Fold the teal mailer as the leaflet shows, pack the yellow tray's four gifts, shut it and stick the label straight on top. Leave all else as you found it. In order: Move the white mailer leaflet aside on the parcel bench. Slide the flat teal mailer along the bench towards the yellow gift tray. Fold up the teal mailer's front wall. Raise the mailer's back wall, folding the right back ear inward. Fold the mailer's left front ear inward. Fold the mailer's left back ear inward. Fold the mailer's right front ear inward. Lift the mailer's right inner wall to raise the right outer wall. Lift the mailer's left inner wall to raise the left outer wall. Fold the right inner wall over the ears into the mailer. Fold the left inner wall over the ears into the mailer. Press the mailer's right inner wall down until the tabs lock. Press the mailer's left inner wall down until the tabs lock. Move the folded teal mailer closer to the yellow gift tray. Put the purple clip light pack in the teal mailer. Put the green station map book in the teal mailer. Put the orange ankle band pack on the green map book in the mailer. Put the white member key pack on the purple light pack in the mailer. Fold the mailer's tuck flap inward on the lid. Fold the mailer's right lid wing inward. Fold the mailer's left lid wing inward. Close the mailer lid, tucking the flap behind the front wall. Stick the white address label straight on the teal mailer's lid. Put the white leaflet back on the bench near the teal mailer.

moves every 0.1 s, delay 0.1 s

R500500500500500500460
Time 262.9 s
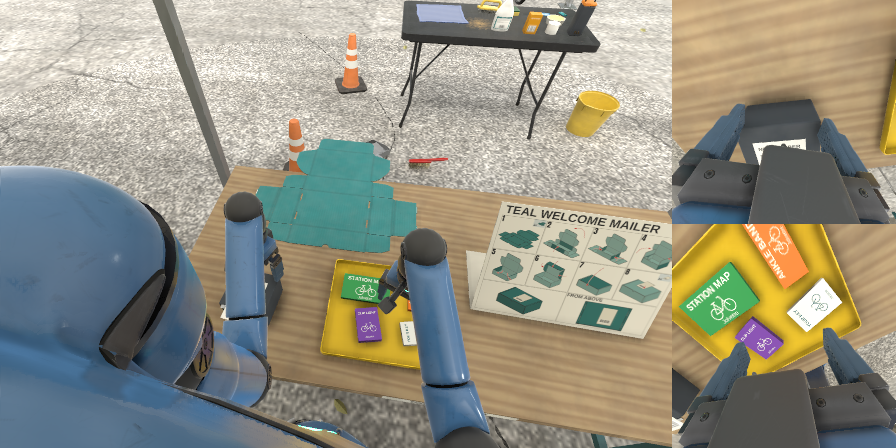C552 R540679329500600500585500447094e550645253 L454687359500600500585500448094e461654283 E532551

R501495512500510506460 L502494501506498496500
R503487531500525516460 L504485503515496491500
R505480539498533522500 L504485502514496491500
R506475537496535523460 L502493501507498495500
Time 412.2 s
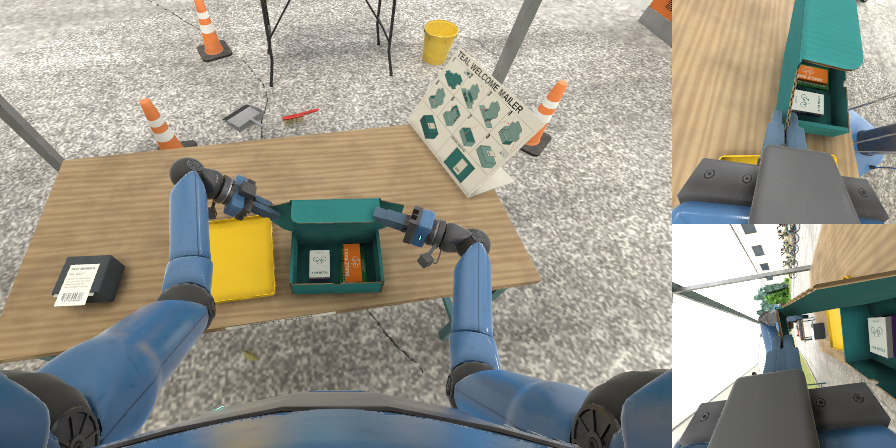C558 R524663359407501536501600498002e561652261 L464678368576565499502497400006e437639290 E500557

R500491501479501500500
hold
R500500499499500501500
hold
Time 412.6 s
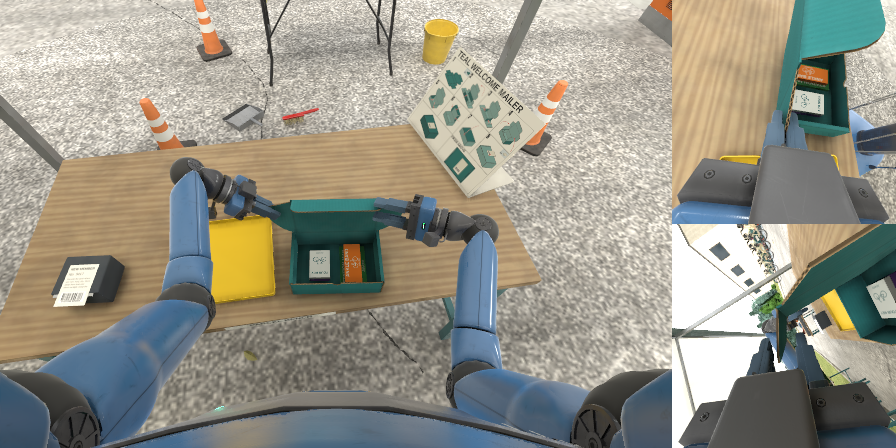C558 R524659359407513534501594466030e561652261 L464678368576566499502497400006e437639290 E500557

hold
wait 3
R500499499
hold
hold
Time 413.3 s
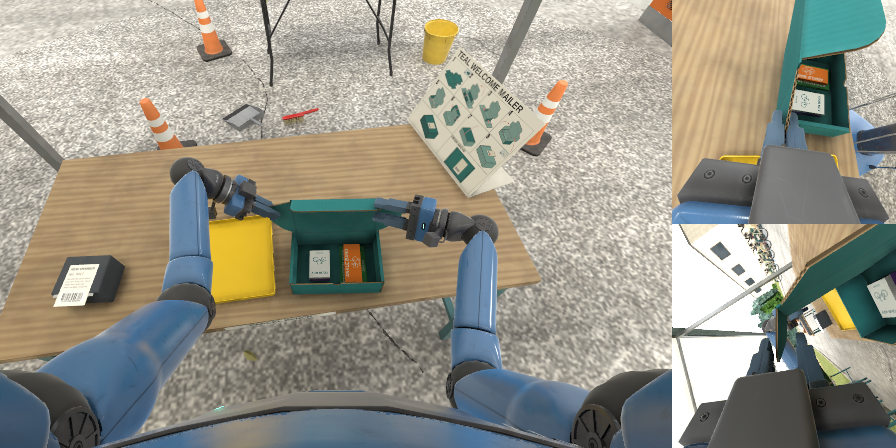C558 R524659359407512534500594466030e561652261 L464678368575566499502497400006e437639290 E500557

hold
R517498495504498496500
R532498491510496493506
R529500495516493489500
R520502501522490485500
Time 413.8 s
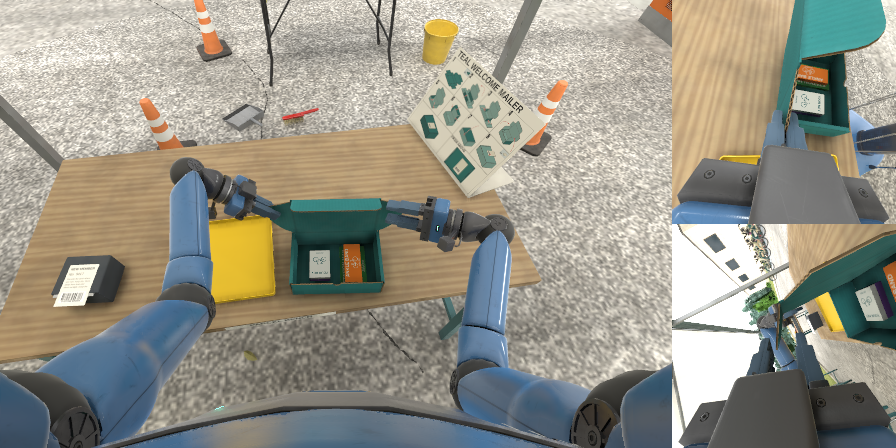C558 R533659357407516532509597477030e563651262 L464678368576566499502497400006e437639290 E500557

R514504505525488482500
R510506507527487481500
R509506507528485482500
R510505507527483483500
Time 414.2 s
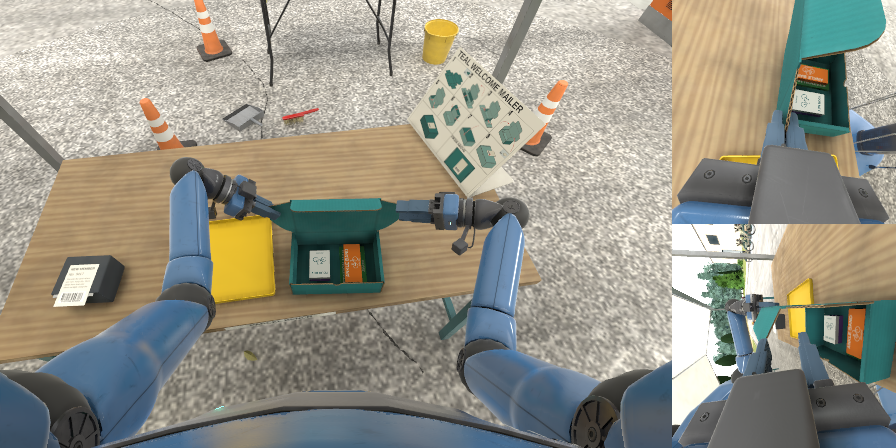C558 R539661359408530523535592520036e566649270 L464678368576566499502497400006e437639290 E500557

R511505507527482484500
R510505507527481484500
R510505507527480485500
R510505507526478486500
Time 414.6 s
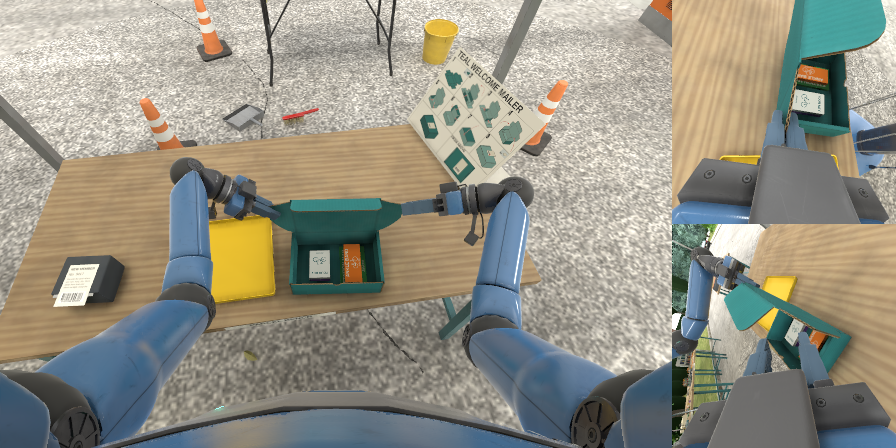C558 R544664363412545513542564565036e569645279 L464678368575566499502497400006e437639290 E500557

R511505507525477487500
R511505507525477488500
R510505507524477490500
R508505506521477491500
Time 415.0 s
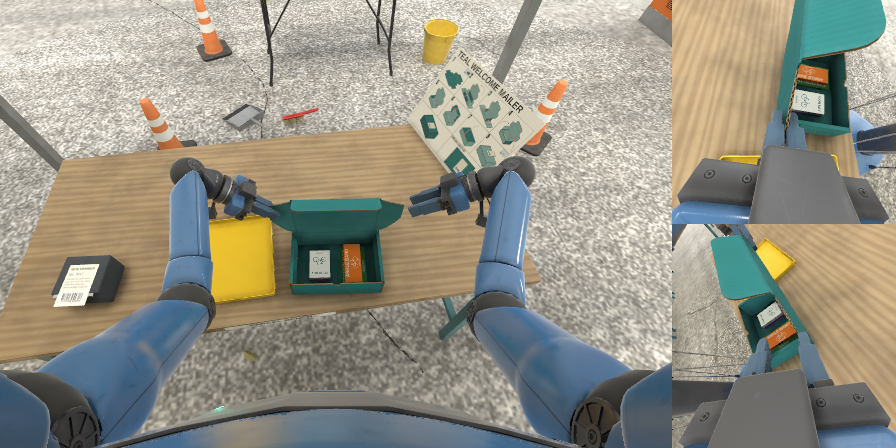C558 R548666366419558503522526594036e571640288 L464678368575566499502497400006e437639290 E500557

R503507505516482493500
R497509504510488495500
R489513503505494497500
R482516503502498499500
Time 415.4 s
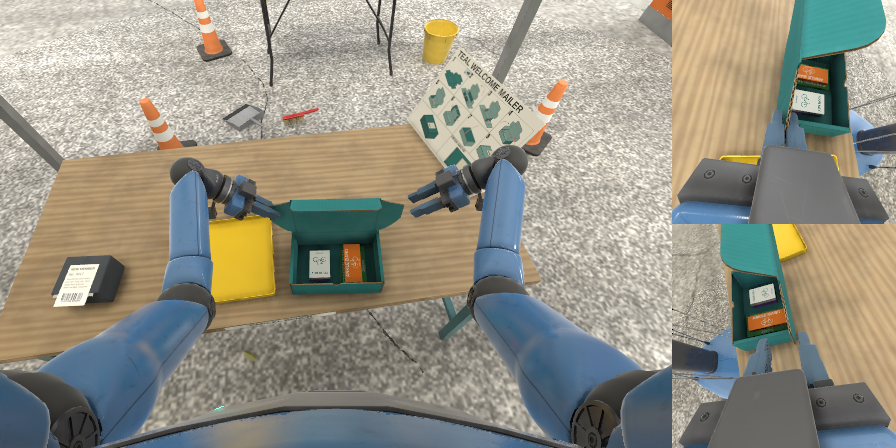C558 R549670368424565497499504600036e571636293 L464678368575566499502497400006e437639290 E500557

R479518501501500500500
R482516500501501500464
R488510499
R495504499500500500500
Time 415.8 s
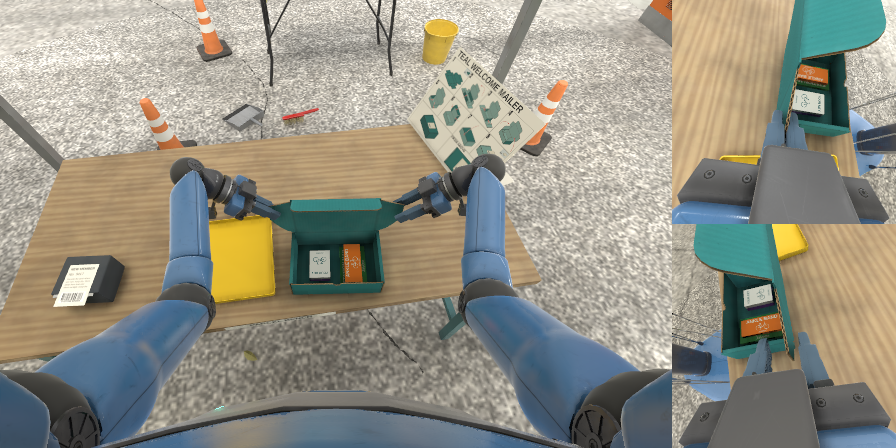C558 R540677369425566497498503600036e568638293 L464678368575566499502497400006e437639290 E500557

hold
hold
hold
hold
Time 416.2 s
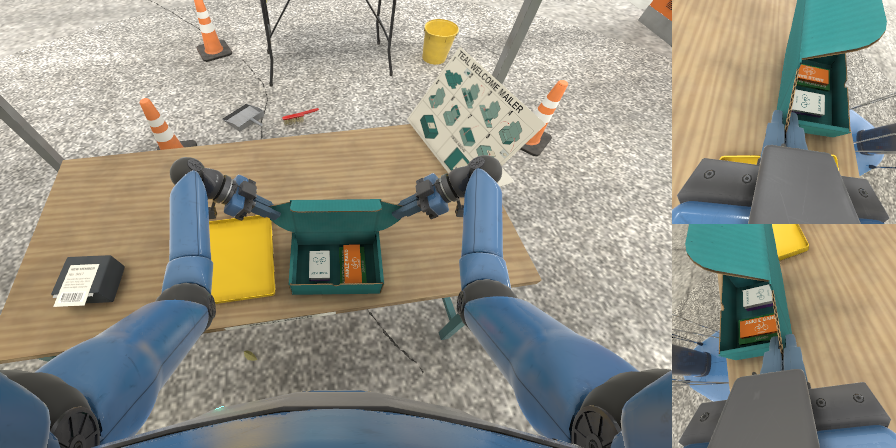C558 R540678369425566497498503600006e567638292 L464678368575566499502497400006e437639290 E500557

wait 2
R500500496500512500500 L500500496500489501500
R499500492500524499500 L501500492500477501500
R498499487500529499500 L503499488500471501500
R496499487500531499500 L505498487500469501500
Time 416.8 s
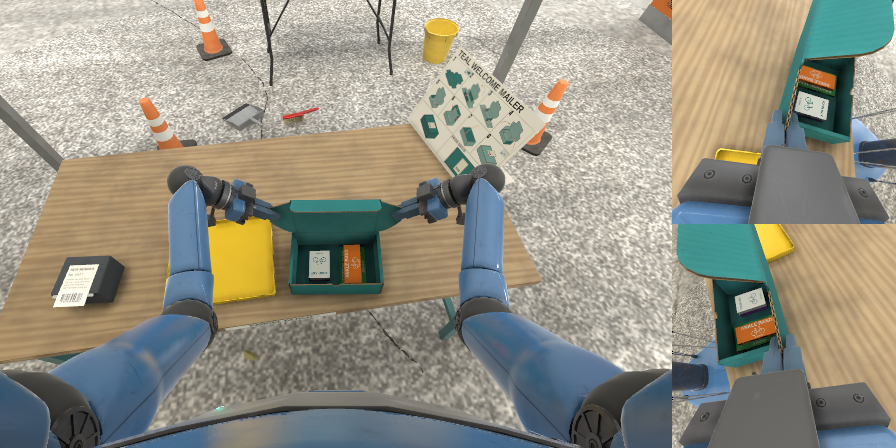C558 R540678367426566511516503599006e566643282 L464678366574566512519497402006e439644280 E500557

R494500488500533499500 L507499488500466501500
R492500490500535499500 L509500490500465501500
R490500491500537499500 L511500491500464501500
R489500492500537499500 L511500492500464501500
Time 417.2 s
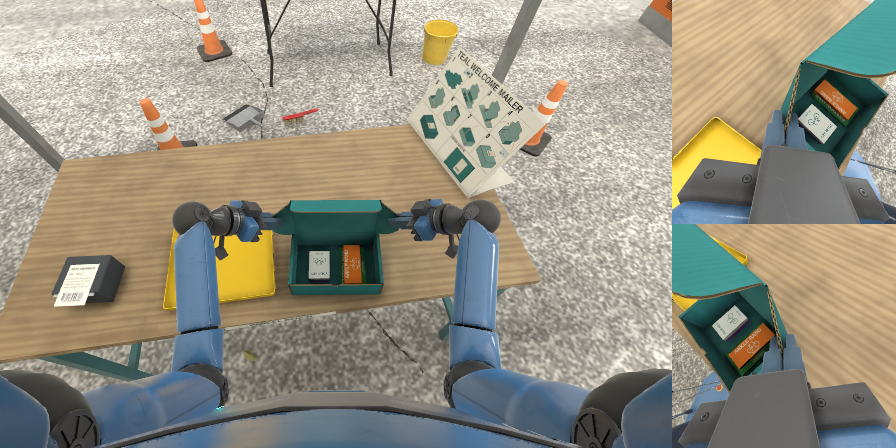C558 R538678363442568545562502578006e559652259 L466678362557568547565498424006e446652257 E500557

R490499494501530500500 L510498494501470501500
R492499496501523500500 L509499496501477500500
R493500498500520500500 L508500498500480500500
R493501498500520500500 L507500499500481501500
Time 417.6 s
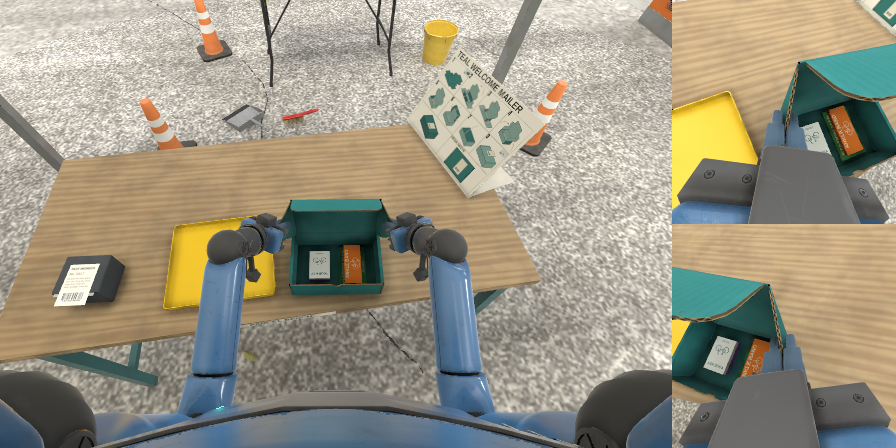C558 R534678360469568567591501541006e556654243 L470678359529568567592499462006e448654241 E500557

R492501497502520500500 L507501497503481500500
R492501495505519500500 L508501495505481500500
R493502494506519500500 L508501494506481500500
R493503494507519500500 L507502494507481500500
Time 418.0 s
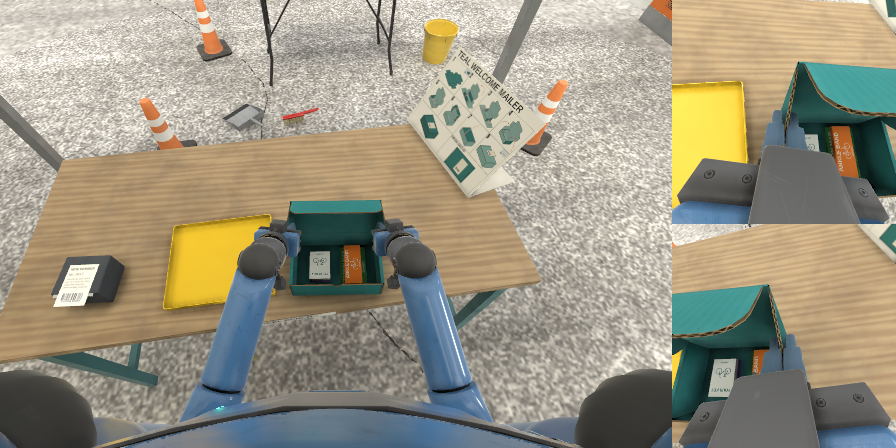C558 R531678358491565575599500512006e557654238 L472678357507565575600500491006e447654237 E500557

R494506491512516501500 L506506491513484499500
R496509486518513502500 L505508487519487498500
R498511484521507502500 L503510484521493498500
R500512486521501501500 L501512485521499500500
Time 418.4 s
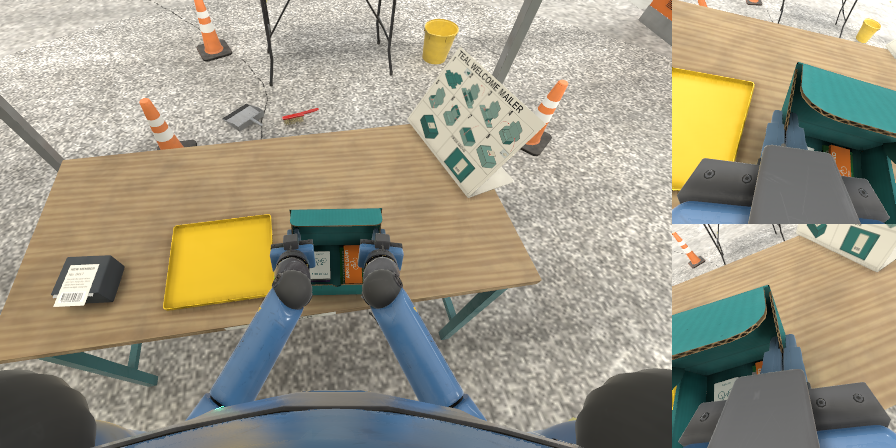C558 R529680353510549586599503487006e561653232 L475680353487549586599497516006e443653232 E500557

R501513487520498500500 L499513486520502501500
R501513489518498499500 L499514488518503501500
R501512491516497498520 L499513491515503501500
R500508494512497499500 L499509495511503502500
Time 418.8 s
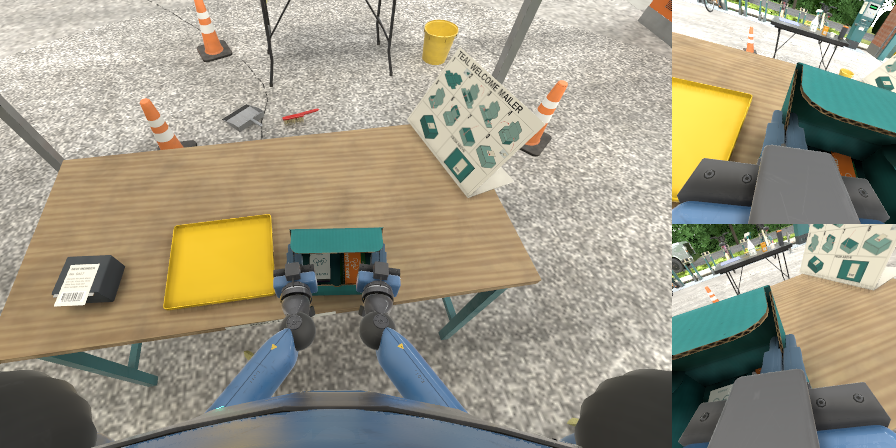C558 R529686348510521597599507489006e567652227 L475686347488520597599493514006e438652227 E500557

R500505497506498499500 L499506497506502502500
R500502499502499499500
hold
hold
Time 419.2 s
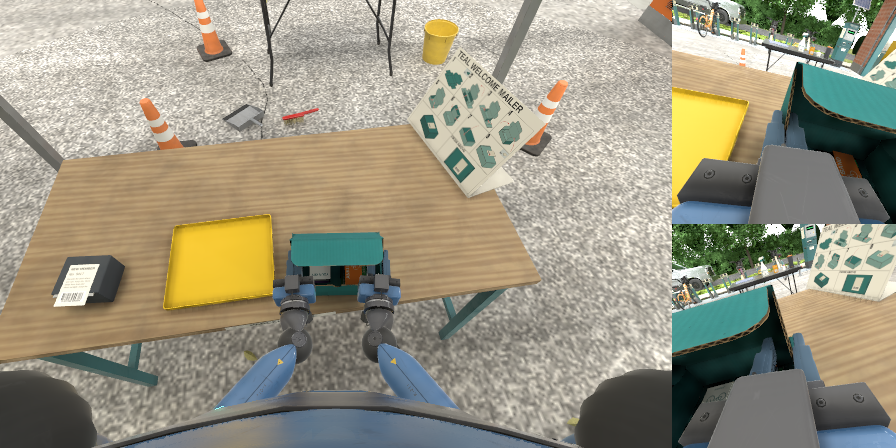C558 R529688346506509599600506493027e567652227 L475688345491508599599494509006e438652226 E500557

hold
hold
R498496478499500498500
R496493458496499495520
R495490459491498489500
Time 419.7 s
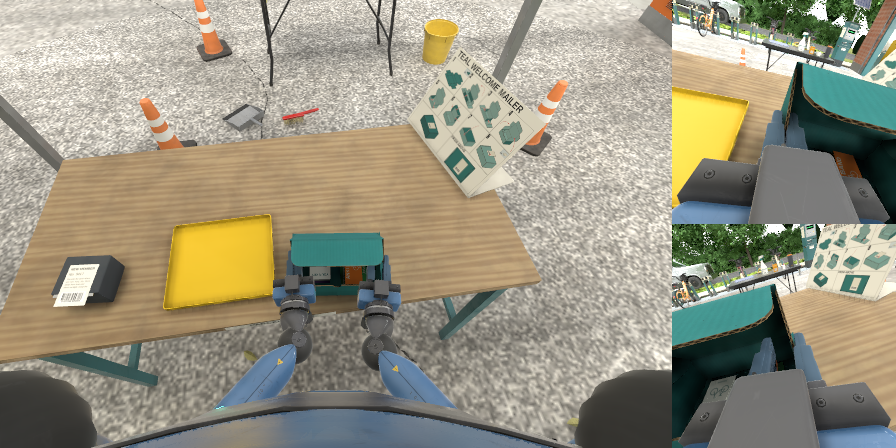C558 R528687339506510599600503493027e570651225 L475688345491509599599494509006e438652226 E500557

R494487470487496484500
R494488482487495484500
R495490491488495486500
R496491494489496486500
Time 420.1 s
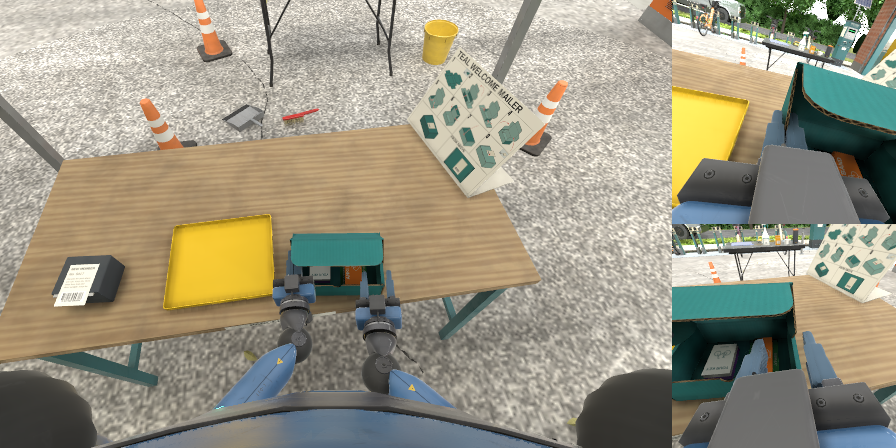C558 R526682328504527596598481501047e581647220 L475688345491509599599494509006e438652227 E500557

R495491493488495486500
R494489492485492483500
R493486492482489480500
R491486496481486479500
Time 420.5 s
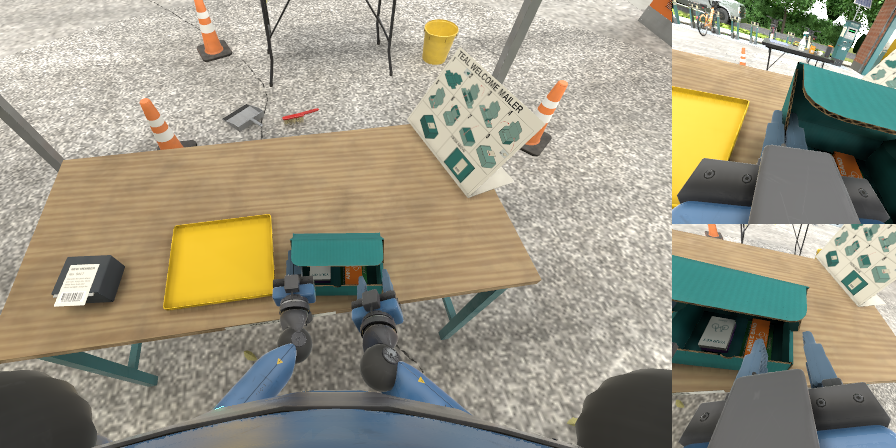C558 R524678324504546589590459517047e583647220 L475688345491509599599494509006e438652226 E500557

R489487502480484479500
R486488509480482479500
R483489517479479479500
R481490522478477481500
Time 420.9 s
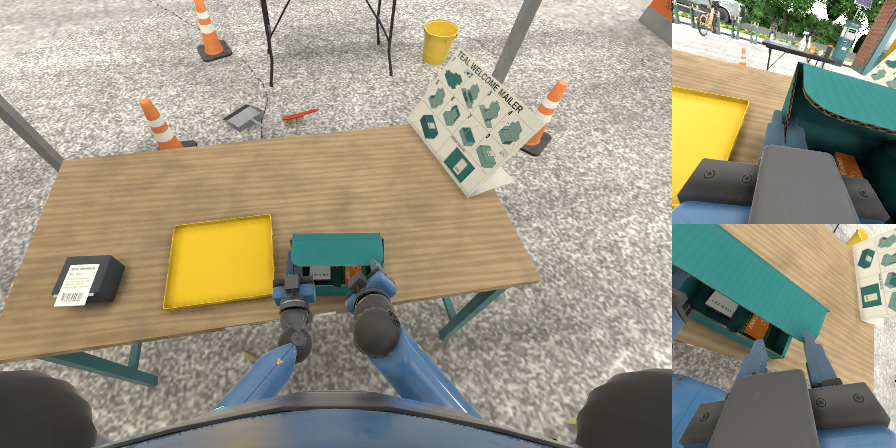C558 R518672326502570572565445552047e573651226 L475688345491509599599494510006e438652227 E500557

R481490524478476483500
R482490523479475485500
R482490522480474487500
R485493520483477490500
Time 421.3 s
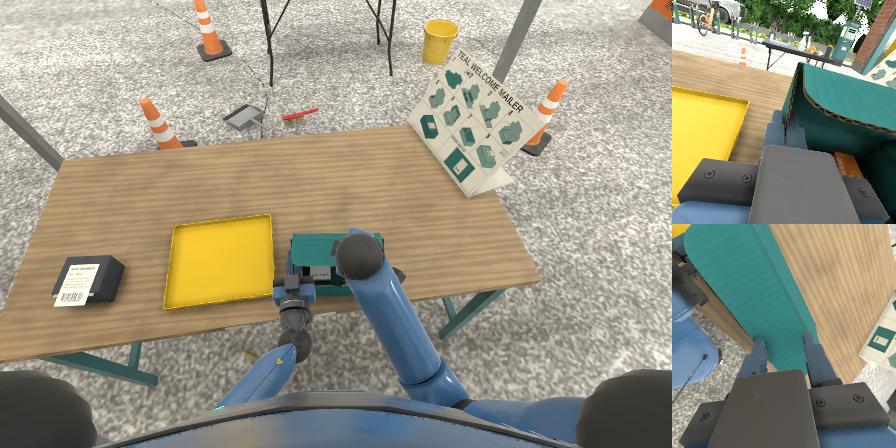C558 R510668336499589545525456586047e552653248 L475688345491509599599494510006e438652226 E500557

R488497516486482493500
R493505511491488495500
R497515507496494498500
R499522503
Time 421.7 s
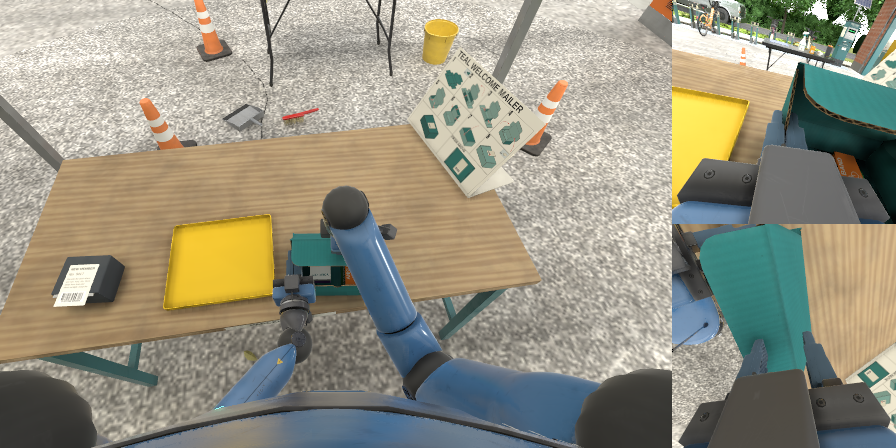C558 R505668342500596528499472596047e542650265 L475688345491509599599494510006e438652226 E500557

R500523500500499500500
R500519499
R500511499
hold
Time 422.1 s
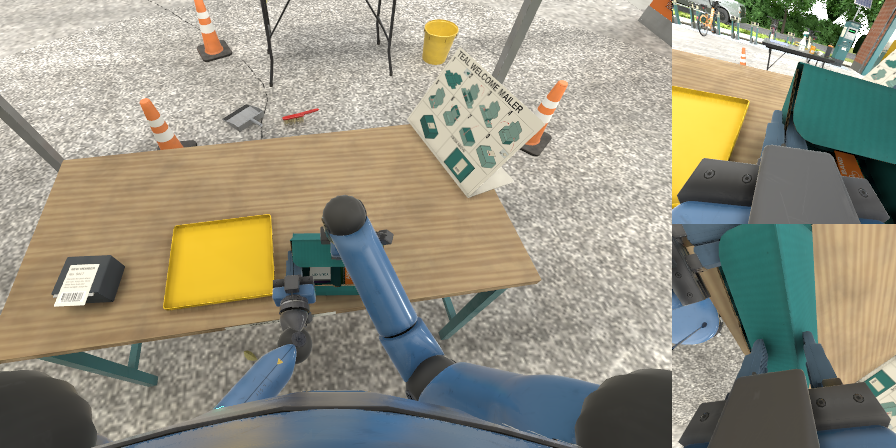C558 R505676343499596527497473596046e543650264 L475689345491509599599494510006e438652227 E500557

hold
L500499500501500500520
hold
hold
hold
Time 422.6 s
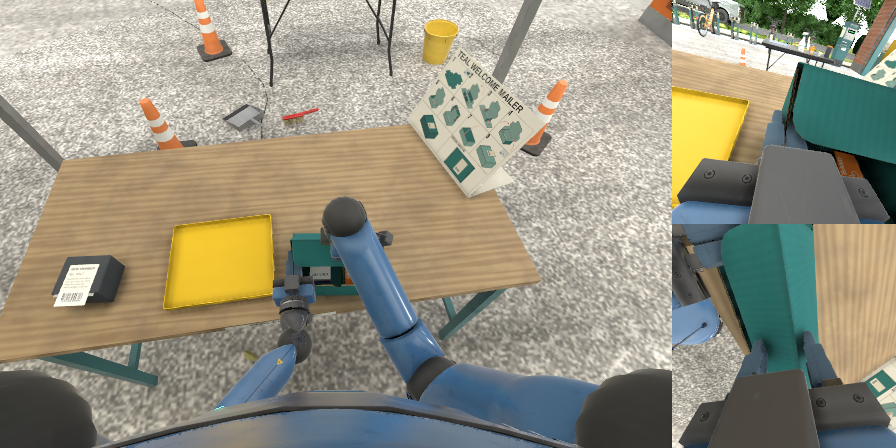C558 R505677343499596527497473596047e544650263 L475688345491509599599494509006e438652226 E500557

hold
hold
hold
hold
L500500497
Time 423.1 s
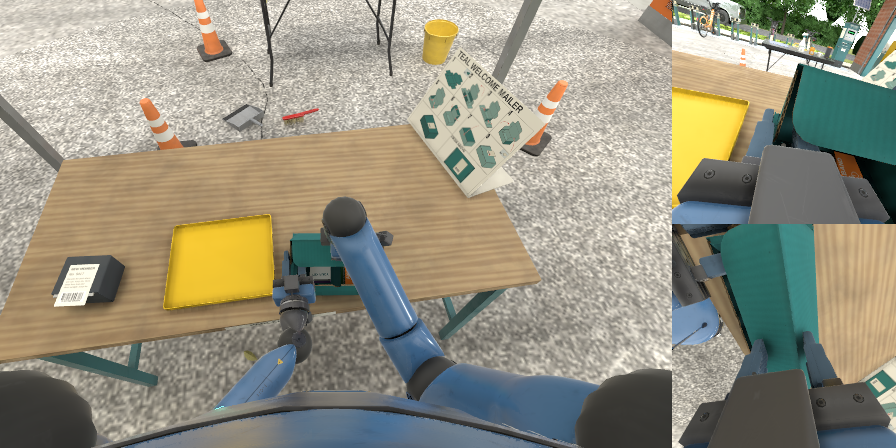C558 R505677343499596527497473596047e544650263 L475688345491508599599494509026e438652227 E500557

L500497477499499500500
L498493459498499500474
L486486465494497501500
L473482481490495502500
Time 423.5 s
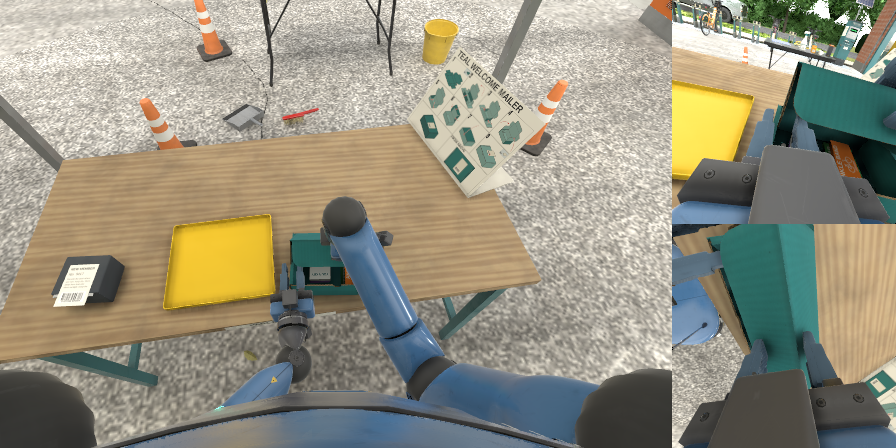C558 R505677343499596527497473596047e543650263 L474686334490511599599495511027e431650222 E500557

L471483495488496503500
L473487504487497503500
L475487508487497503500
L476488509486497504500
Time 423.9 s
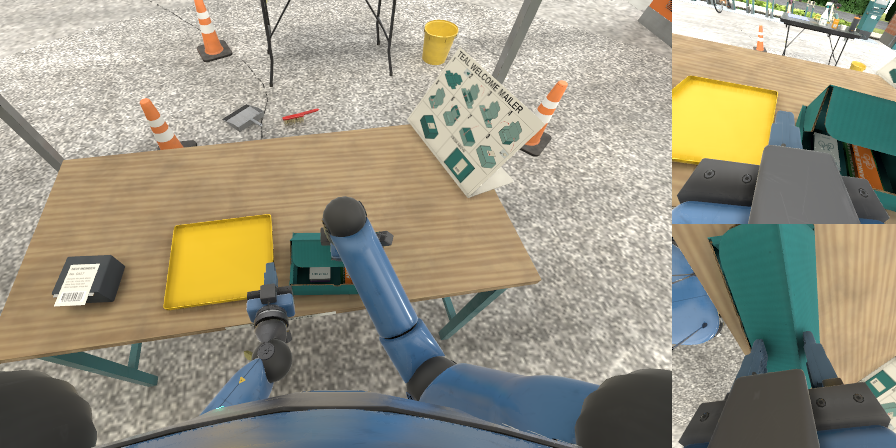C558 R505677343499596527497473596047e544650264 L461679332483529594598501517000e428646212 E500557

L480492513484499504500
L485495518482502504500
L487497519481504504500
L488498520480506504500
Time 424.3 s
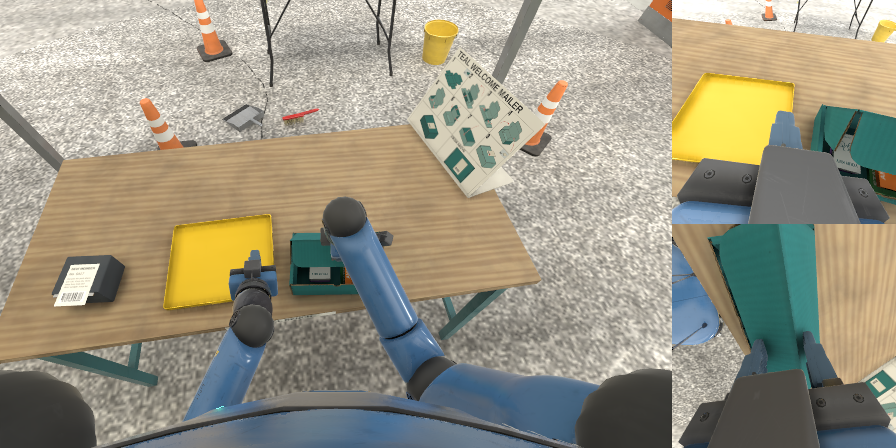C558 R505677343499596527497473596047e544650264 L453676338481551584598511516000e438648212 E500557

L496504529478513504500
L505508539476520505500
L513511545477528506500
L521513549480536506500
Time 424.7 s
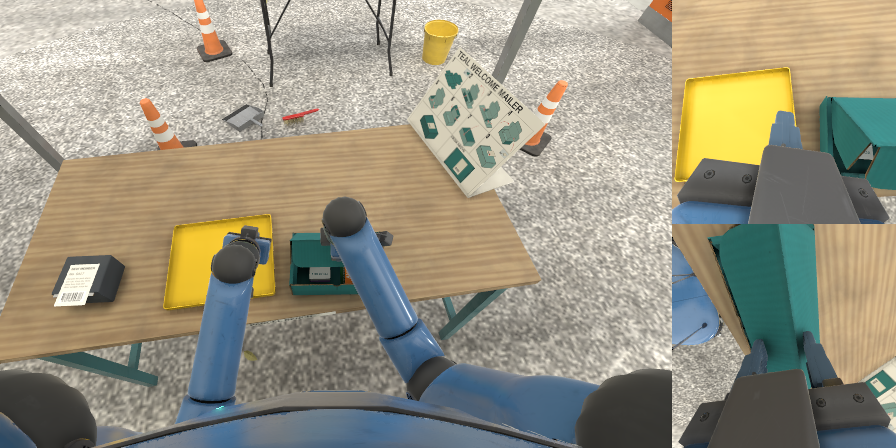C558 R505677343499596527497473596047e544650263 L452678353494576565597519487000e447653233 E500557

L528513547483542506500
L534512540486545506500
L541514531488545506500
L547518520489543505500
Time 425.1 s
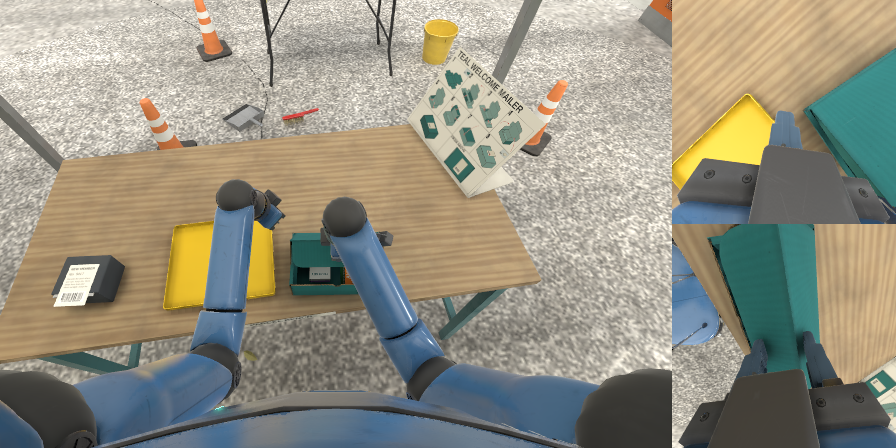C558 R505677343499596527497473596047e544650263 L465684372520590538566516427000e450650268 E500557

L551522512489538504500
L551527506490530502500
L546531502492522501500
L537534499495515500500
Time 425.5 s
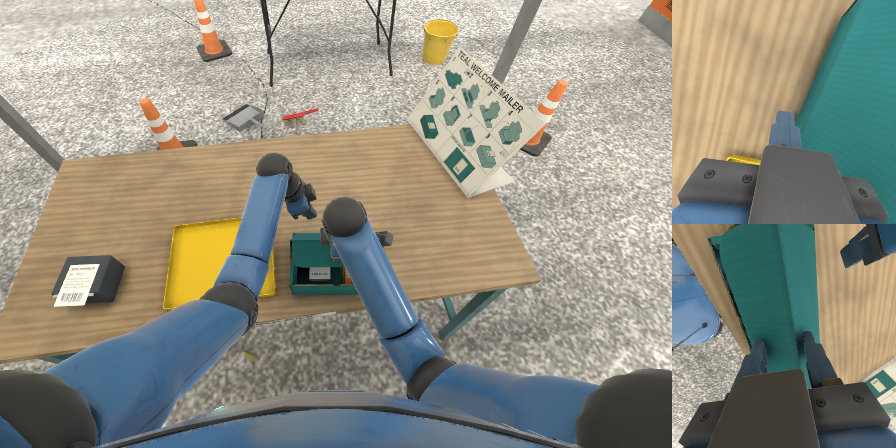C558 R505677342499596527497473596047e544650263 L487695377529595509519504402000e456639291 E500557

L526529498497508499500
L512516498
L503505499
L499501499501500500500
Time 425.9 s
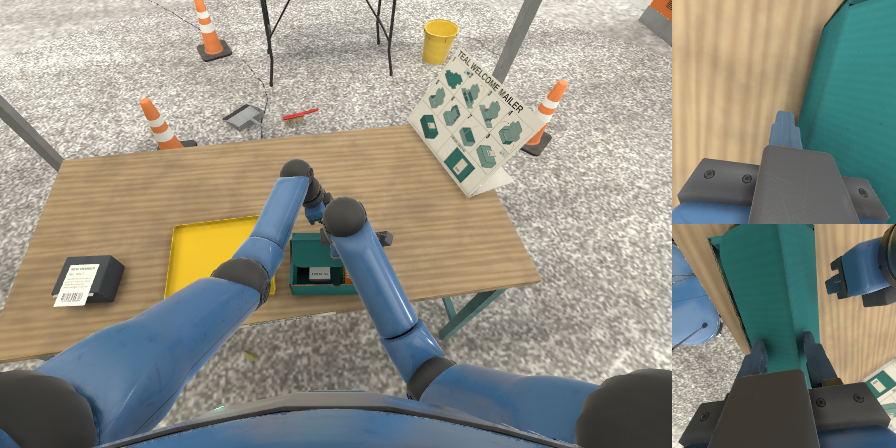C558 R505677343499596527497473596047e544650263 L497704377531595502508499400000e461632299 E500557

hold
hold
L500501500
hold
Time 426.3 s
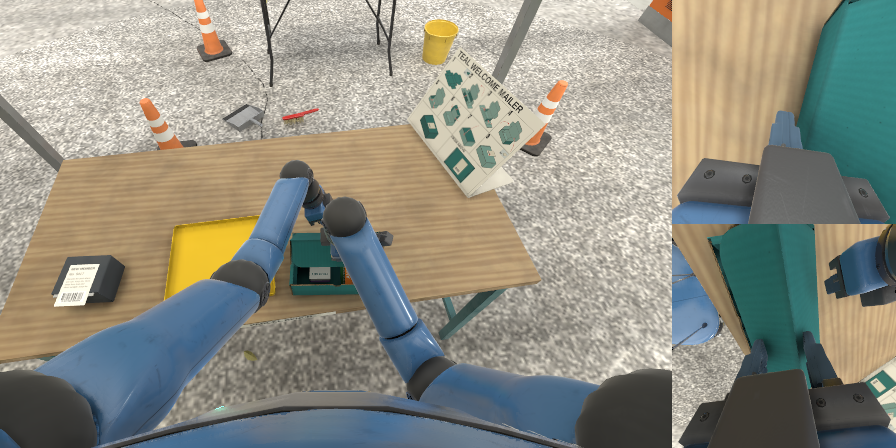C558 R505677343499596527497473596047e544650263 L496704377531595503508500400000e461632299 E500557

R500506498504501500500 L502502496
R500513495508501500500 L504503491
R500517492509500500500 L504504488
R500518493509500500500 L504504488
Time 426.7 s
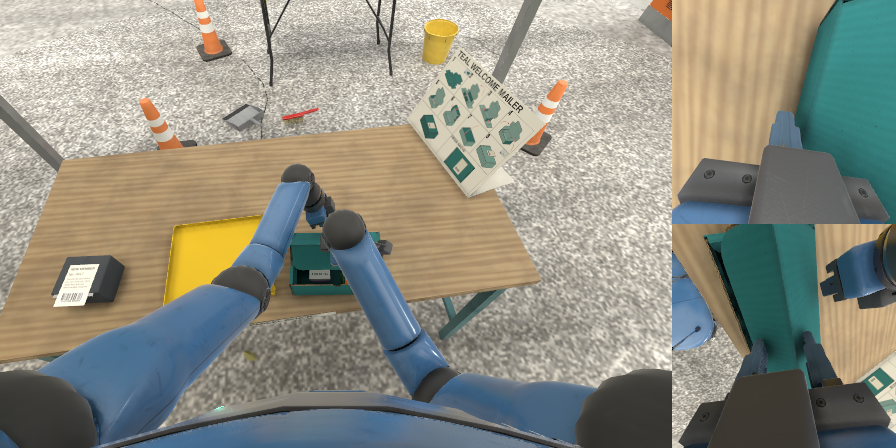C558 R505680341499594534498466594047e545651259 L497705374531595503508500400000e461634296 E500557

R500519494509500500500 L503503492
R500520496509500500500 L501502498499501500500
R500519497511500500500 L501501499499501500500
R500519496513500500500
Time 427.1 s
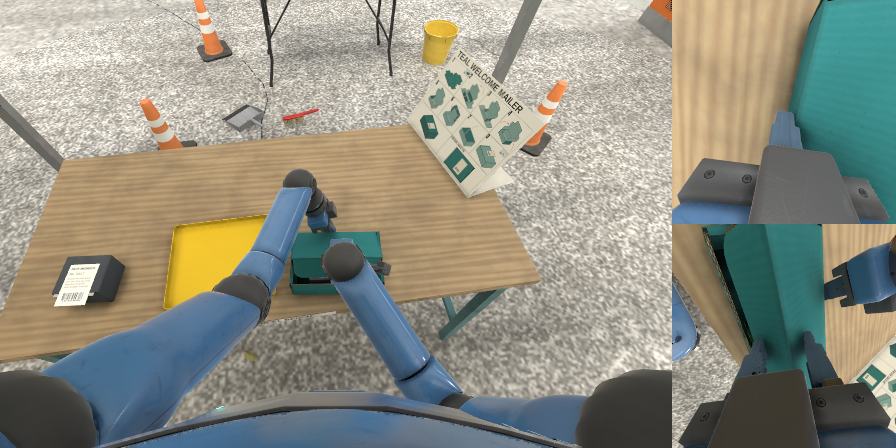C558 R505688339499588547498453588048e551653250 L498706372531595502507500400000e461636294 E500557

R501518495513500500500
R501516495513500500522
R500513494504500500500 L500501500
R500509492492500500500 L500501500
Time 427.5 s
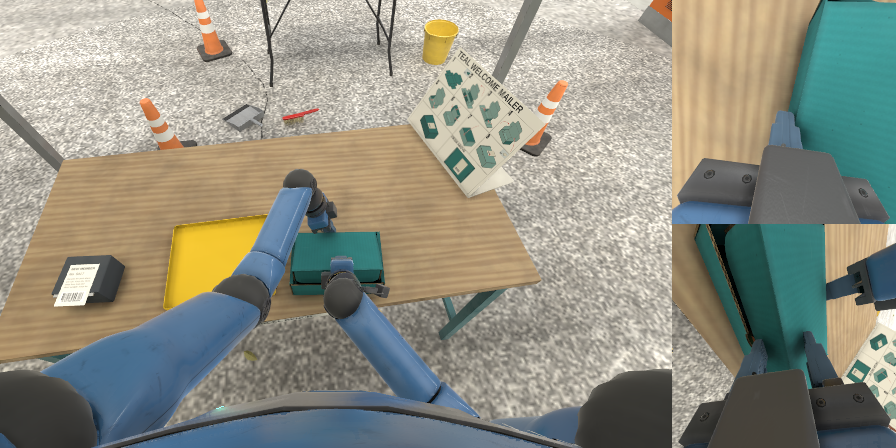C558 R505695336499578562498438578048e558654240 L498706371531595502507500400000e461636294 E500557

R500506492486500500500
R500507491485500500508
R500510491485500500500
R500512491484500500500
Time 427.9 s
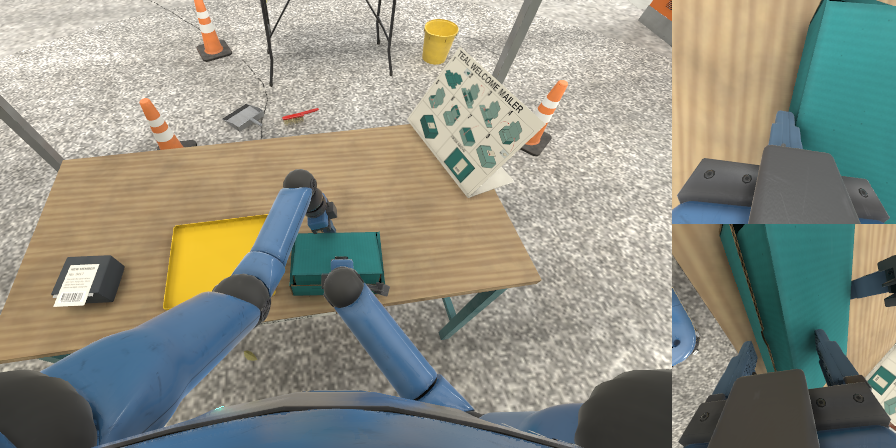C558 R505698332499589546498454589075e556654243 L498706371531595502507500400000e461636293 E500557

R500512494485500500500
R500512496488500500500
R500510498492500500500
R500508499495500499500
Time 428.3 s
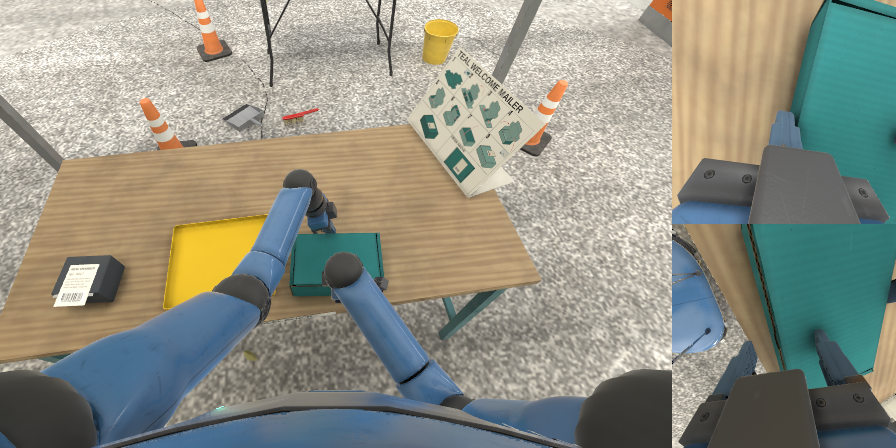C558 R505703330499596527498473596075e552653248 L498706371531595502507500400000e461636293 E500557

hold
R500502500499500500500
hold
hold
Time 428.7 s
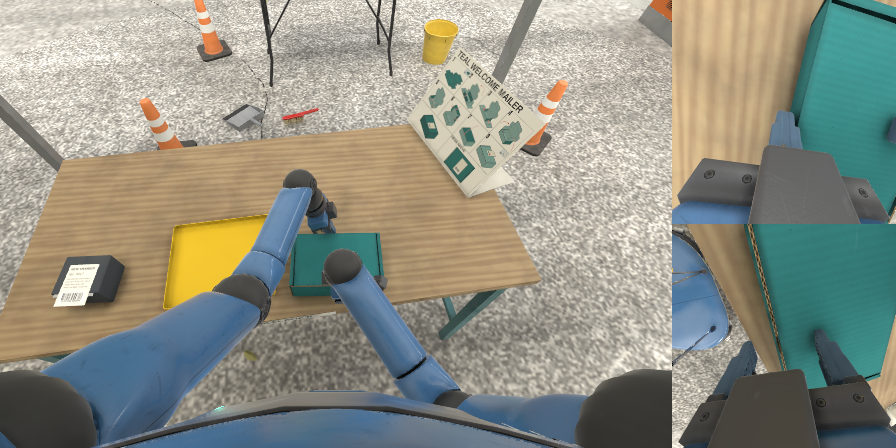C558 R505705330500597524498476597075e551653250 L498706371531595502507500400000e461636294 E500557

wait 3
L500501500
hold
hold
R506482506499500505500 L484479503
R513463513498500510460 L467461505501500499532
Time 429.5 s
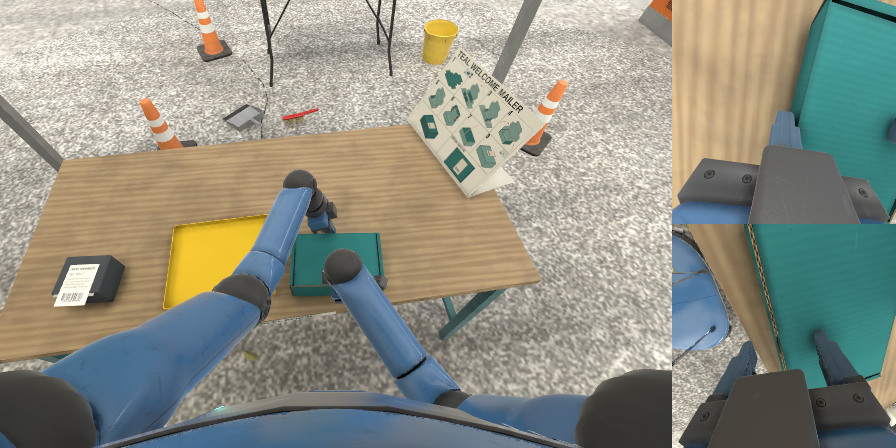C558 R505705330500597524498476597074e551653250 L498707371531595502507500400000e461636294 E500557

R520460521497499515460 L457462501503501497500
R526466527496499519460 L451472494504501495500
R530469531495499521500 L446481490506501493500
R532470533495499521500 L443488488508502492500
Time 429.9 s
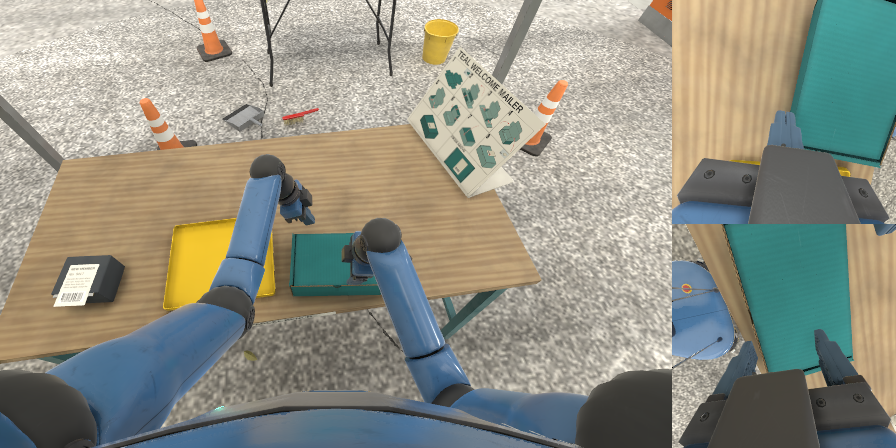C558 R514689339477595519502480598074e552653254 L481691371535594506507504400007e453641288 E500557

R532470533495499521460 L441491487510502493500
R532469532495499521460 L440491487511501494500
R533468532495499521470 L441491486512500495500
R534467531495499522500 L441491486513500496500
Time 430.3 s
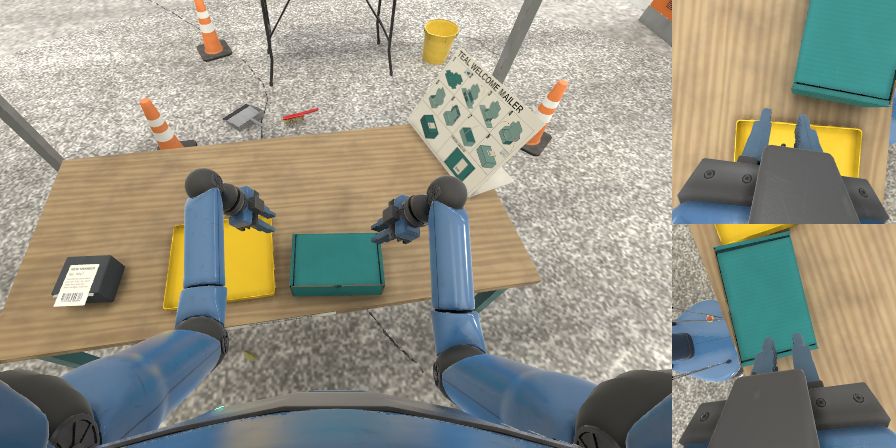C558 R528675353447584511505490599016e557649270 L455687366545587519505518402032e442646276 E500557

R533466529495500523500 L441491487513500497500
R531466526496500522500 L440491487514499498500
R519478516498500513500 L440491487515498499500
L440491487515498500500
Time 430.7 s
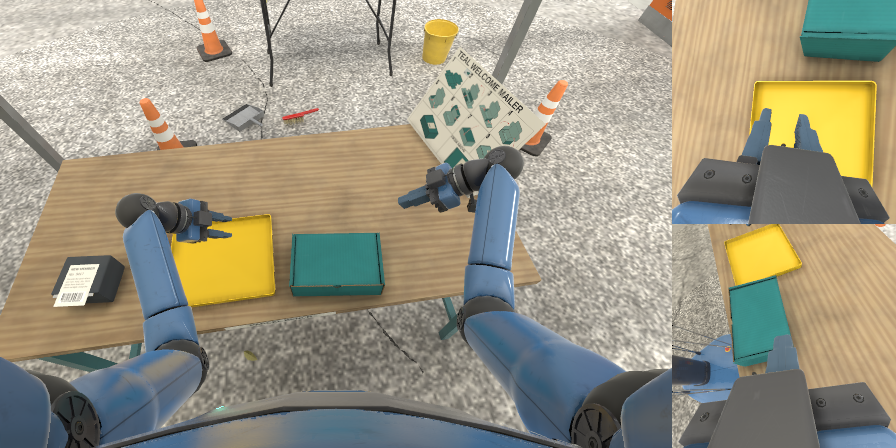C558 R543660367421561505506499600000e568640288 L427682359549579537507538408032e435649267 E500557

R498500499500500500500 L439491487515497501500
L437491487516496503500
L437491488516496505500
L439491488515495506500
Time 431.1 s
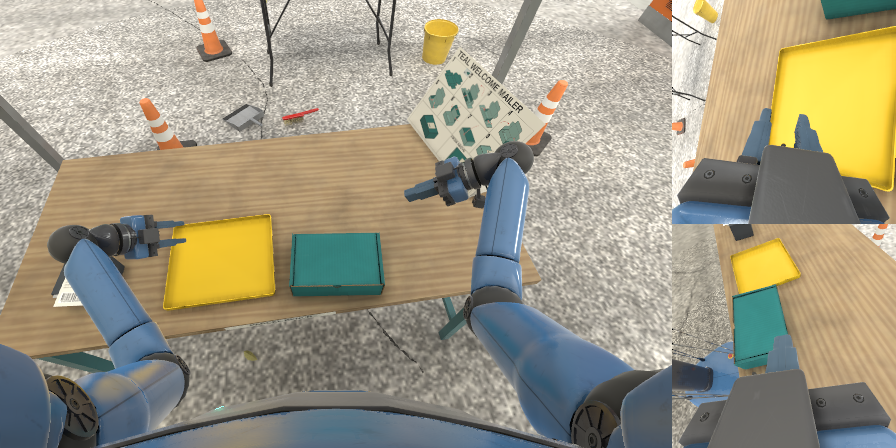C558 R544659368419559505506500600000e570639290 L400678354546568557510560420032e428649263 E500557

L438490488515494507500
L438490487515494508500
L438490487515493510500
L437491487514492511500
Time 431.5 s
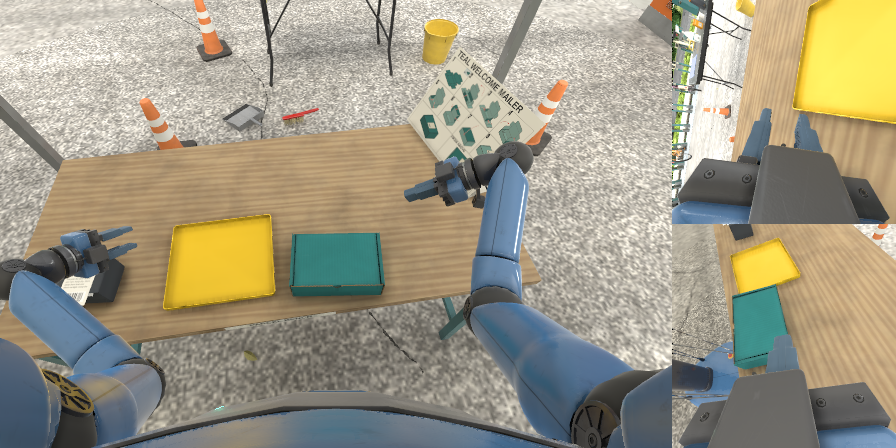C558 R544659368419559505506500600000e570639290 L372674347534557575509578438032e419647260 E500557

L436490486513492512500
L440491487512492512500
L464495492507494508500
L489498498
